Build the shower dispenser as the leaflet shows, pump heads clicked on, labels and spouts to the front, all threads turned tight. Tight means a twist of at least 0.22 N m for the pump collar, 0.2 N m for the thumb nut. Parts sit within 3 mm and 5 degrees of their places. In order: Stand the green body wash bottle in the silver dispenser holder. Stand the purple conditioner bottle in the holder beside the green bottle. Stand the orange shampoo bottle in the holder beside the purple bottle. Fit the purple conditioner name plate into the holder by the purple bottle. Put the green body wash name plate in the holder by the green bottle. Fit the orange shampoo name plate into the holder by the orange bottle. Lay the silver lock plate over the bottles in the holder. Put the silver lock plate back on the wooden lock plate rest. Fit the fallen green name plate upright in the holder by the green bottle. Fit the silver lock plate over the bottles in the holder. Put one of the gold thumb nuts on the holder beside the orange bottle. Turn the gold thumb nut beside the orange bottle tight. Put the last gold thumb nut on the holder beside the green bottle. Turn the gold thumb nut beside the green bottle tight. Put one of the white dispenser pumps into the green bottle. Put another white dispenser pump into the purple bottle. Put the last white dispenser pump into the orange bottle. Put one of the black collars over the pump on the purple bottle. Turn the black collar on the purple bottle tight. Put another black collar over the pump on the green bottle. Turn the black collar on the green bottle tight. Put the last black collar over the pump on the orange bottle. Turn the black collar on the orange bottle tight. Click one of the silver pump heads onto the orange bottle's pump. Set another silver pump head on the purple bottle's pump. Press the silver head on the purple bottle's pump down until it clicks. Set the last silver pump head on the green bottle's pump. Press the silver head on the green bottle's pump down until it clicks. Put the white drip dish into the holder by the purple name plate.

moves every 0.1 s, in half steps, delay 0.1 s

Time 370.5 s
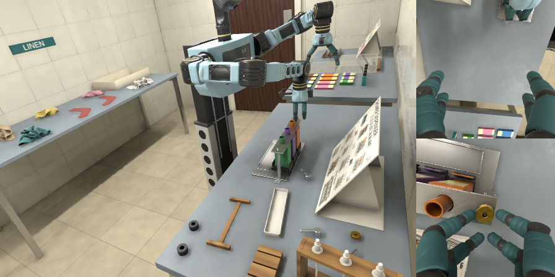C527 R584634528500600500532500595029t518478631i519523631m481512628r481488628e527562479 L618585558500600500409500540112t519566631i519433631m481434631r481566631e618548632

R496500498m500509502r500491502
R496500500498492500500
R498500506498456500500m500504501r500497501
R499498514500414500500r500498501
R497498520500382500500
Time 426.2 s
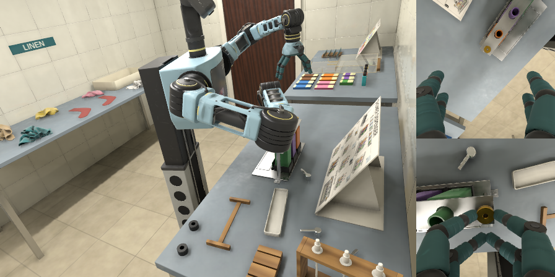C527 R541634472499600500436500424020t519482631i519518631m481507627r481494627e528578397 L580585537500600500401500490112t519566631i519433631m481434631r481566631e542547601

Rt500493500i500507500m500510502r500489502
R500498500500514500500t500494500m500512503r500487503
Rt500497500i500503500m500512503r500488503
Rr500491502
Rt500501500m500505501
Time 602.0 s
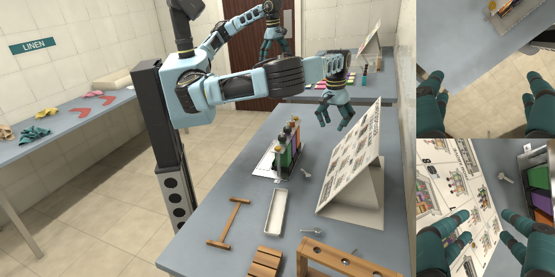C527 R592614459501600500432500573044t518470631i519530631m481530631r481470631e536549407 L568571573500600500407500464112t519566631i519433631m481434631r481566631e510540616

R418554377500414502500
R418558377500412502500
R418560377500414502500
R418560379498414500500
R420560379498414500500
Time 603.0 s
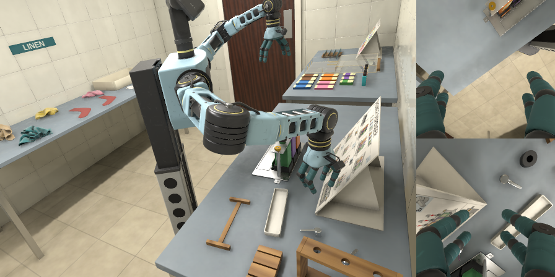C527 R560638410500600500407500463045t518469631i519530631m481530631r481470631e496561375 L568571572500600500407500464112t519566631i519433631m481434631r481566631e510540616

R421568385500416500500
R425568387498418500500
R434566402498430500500
R449560425498444500500
R467540452498466500500
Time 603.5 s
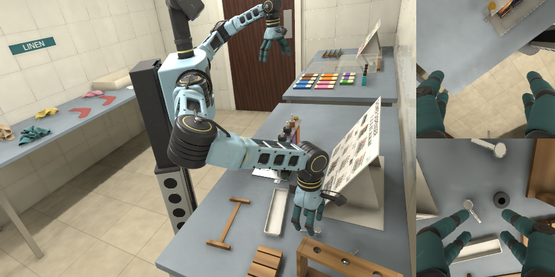C527 R546652387500600501441501419045t518469631i519530631m481530631r481470631e478564372 L568571572500600500407500464112t519566631i519433631m481434631r481566631e510540615

R481520477498482500500
R493506492
hold
hold
hold
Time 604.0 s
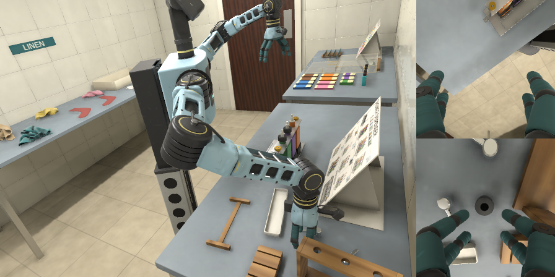C527 R542657381500600500455500411045t518469631i519530631m481530631r481470631e476564372 L568571572500600500407500464112t519566631i519433631m481434631r481566631e510540615

R498518502
R500538504
R500552506
R500550504
R498536502
hold
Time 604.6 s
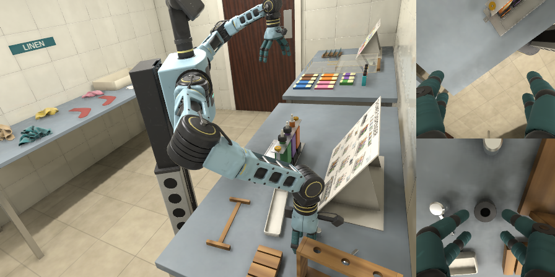C527 R542665381500600500455500411045t518469631i519530631m481530631r481470631e481564372 L568571572500600500407500464112t519566631i519433631m481434631r481566631e510540615

hold
Rt500506500i500495500m500495500r500506500
Rt500510500r500510500
Rt500505500i500495500m500495500r500505500
Rt500505500i500495500m500495500r500505500
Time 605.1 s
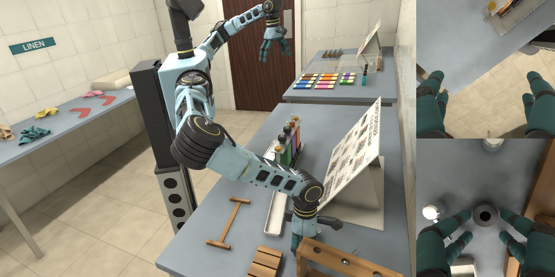C527 R542667381500600500455500411037t518475631i519528631m481528631r481474631e482565372 L568571572500600500407500464112t519566631i519433631m481434631r481566631e510540615

Ri500495500m500494500r500503500
Rt500507498i500490497m500490497r500510497
Rt500519492i500471487m500472488r500528488
Rt500529485i500458475m500461476r500539476
Rt500524489i500464481m500475485r500525485
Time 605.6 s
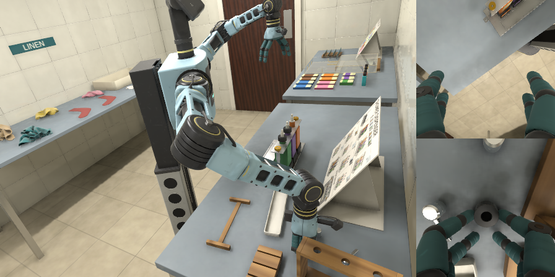C527 R542667381500600500455500411028t518479631i519523631m481513628r481488628e482565372 L568571572500600500407500464112t519566631i519433631m481434631r481566631e510540615

Rt500517493i500471487m500490495r500510495
Rt500513496i500477491m500497499r500503499
Rt500510497i500481493m500500501r500500501
Rt500509498i500484495m500502501r500498501
Rt500507498i500487496m500504501r500496501
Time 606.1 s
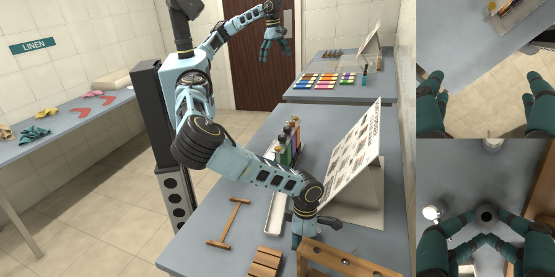C527 R542667381500600500455500411027t518480630i519523631m481507626r481494626e482565372 L568571572500600500407500464112t519566631i519433631m481434631r481566631e510540615

Rt500506499i500490497m500506502r500494502
Rt500505499i500491498m500507502r500493502
Rt500506498i500490497m500503501r500497501
R500498504t500508498i500488497m500499500r500501500
Rt500511496i500483494m500493497r500507497
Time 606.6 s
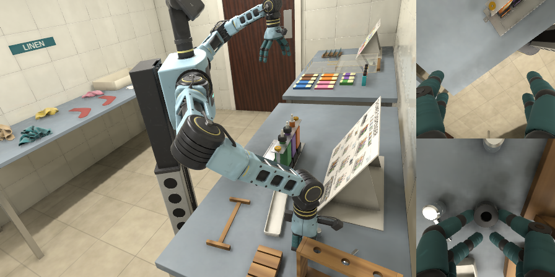C527 R542667381500600500455500411029t518479631i519523631m481514628r481488628e482565372 L568571572500600500407500464112t519566631i519433631m481434631r481566631e510540615

Rt500513496i500479493m500490496r500510496
Rt500512496i500480493m500493497r500507497
R498500502t500510497i500482494m500499500r500501500
Rt500509497i500485495m500502501r500498501
Rt500507498i500487496m500504502r500496502
R498486504500498500500t500506499i500489497m500505502r500495502
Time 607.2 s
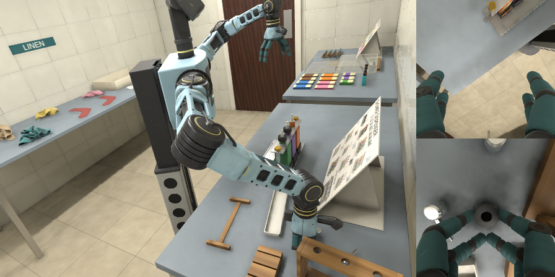C527 R542667382500600500455500411028t518479630i519523631m481509627r481493626e482565373 L568571572500600500407500464112t519566631i519433631m481434631r481566631e510540615

R501466510500494500500i500490497m500505502r500495502
R506446530500480500500t500507498i500489497m500502501r500497501
R514432561500462500500m500501500
R522426592500442500500
R531426612500428500500
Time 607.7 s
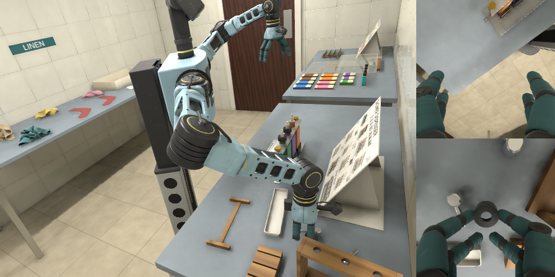C527 R543659387500600500467500406028t518479631i519523631m481513628r481488628e480564372 L568571572500600500407500464112t519566631i519433631m481434631r481566631e510540615

R534428624500420500500i500487496m500498499r500502499
R534432632502416500500t500509498i500486496m500497499r500503499
R534436634502414500500t500509497i500485495m500496498r500504498e579492511
R533440636502414500500t500512497i500483495m500495499r500505499e593488518
R535442637500412500500t500511497i500484495m500497499r500503499e605482527
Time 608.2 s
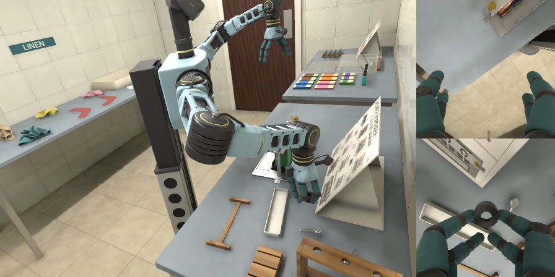C527 R551645413500600500522500403028t518479631i519523631m481510627r481491627e488563373 L568571572500600500407500464112t519566631i519433631m481434631r481566631e510540615

R535444637500412500500t500510498i500485496m500500501r500500501e612480537
R535444639500412500500t500507498i500488497m500504502r500496502e615476549
R535446639500412500500t500506499i500491498m500506503r500494503e614474559
R535448639502410500500t500504499i500492498m500507502r500493502
R533448638502410500500i500494499m500507502r500494502
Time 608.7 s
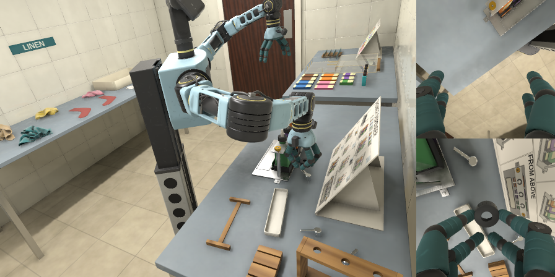C527 R558634441500600499575499434029t518479631i519524631m481512629r481489629e511559381 L568571572500600500407500464112t519566631i519433631m481434631r481566631e510540615

R535450641502410500500t500503499i500495499m500506501r500495501
R535450641502410500500r500496501
R535452641502410500500t500502500i500495499m500503501r500497501
R535454643502410500500t500505499i500491498m500498500r500502500
R535456643502410500500t500509497i500486496m500492497r500508497e568482621
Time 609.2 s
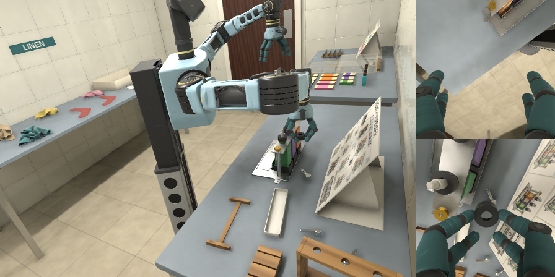C527 R566624469500600499600500491030t518478631i519524631m481519630r481483630e531555399 L568571572500600500407500464112t519566631i519433631m481434631r481566631e510541615

R535456643502410498500m500492497
R535458641502410498500t500507498i500489497m500497499r500503499
R535462641502410498500t500504499i500492498m500503501r500497501
R534472628502416498500t500503499i500493498m500505502r500495502
R527482608502430498500i500494499m500505502r500494502
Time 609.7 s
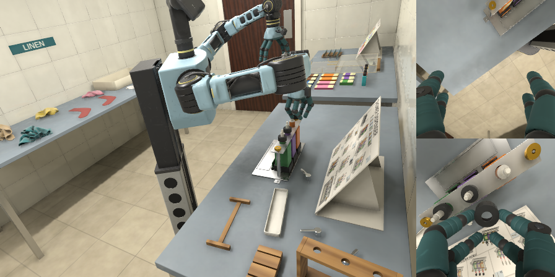C527 R574616498499600499585501552029t518479631i519524631m481514629r481488629e543552425 L568571573500600500407500464112t519566631i519433631m481434631r481566631e510540616

R519492575502450498500r500496501
R511498541502470498500t500506499i500491498m500499500r500501500
Rt500507498i500487496m500495498r500505498
Rt500508498i500486496m500493498r500507498
Rt500507499i500488497m500497499r500503499
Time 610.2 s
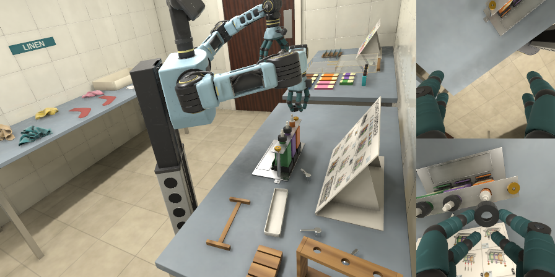C527 R577614511500600500567500574028t518479631i519524631m481515629r481486629e545553441 L568571573500600500407500464112t519566631i519433631m481434631r481566631e510540616

Rt500505499i500491498m500502501r500499501
R496500500t500504499i500494498m500505501r500495501
R488510505502502500500t500503499i500495499m500506502r500494502
R481520511502500502500m500505501r500495501
R481530509502500502500t500502499i500496499m500504501r500496501
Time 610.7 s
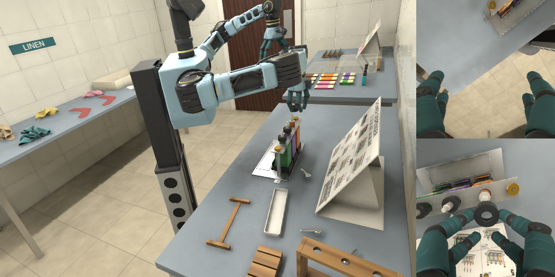C527 R576615511500600500567500574029t518479631i519524631m481517630r481484630e545554441 L568571573500600500407500464112t519566631i519433631m481434631r481566631e510540616

R488534503
R492536499t500505499i500492498m500498499r500502499
R496536498t500508498i500487496m500492497r500508497
R498534498t500512496i500481494m500486495r500514495
R498530498t500512496i500480494
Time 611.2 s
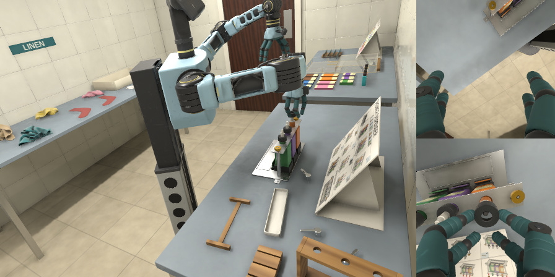C527 R575622512499600501567500574028t518479631i519524631m481515629r481486629e546557441 L568571573500600500407500464112t519566631i519433631m481434631r481566631e510540616

R498524498t500510497i500484495m500495499r500505499
R498518498500504500500t500507499i500488497m500503502r500496502
R494514496500524500500t500505499i500490498m500507503r500493503
R490510493502548500500t500504499i500492498m500508502r500492502
R487508491502578500500t500504499i500494499m500507502r500493502
